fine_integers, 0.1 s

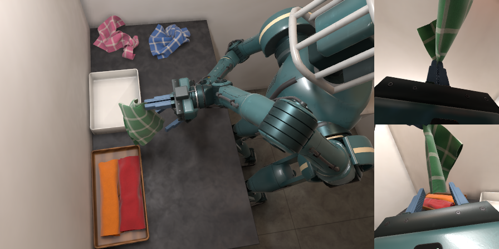R 481 -37 192, 81 56 14, 57 -82 -5, 60. L 514 -23 342, 99 -1 -12, 1 100 0, 3. Camera 511 372 1063, -12 -40 -91, -99 15 6
48148,-3739,19232,-17223,-4935,-19554,5990,51398,-2271,34162,35,16958,-62,321

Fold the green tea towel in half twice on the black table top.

48909,-3190,19428,-17232,-4942,-19549,5990,51406,-2284,34178,46,16953,-65,0
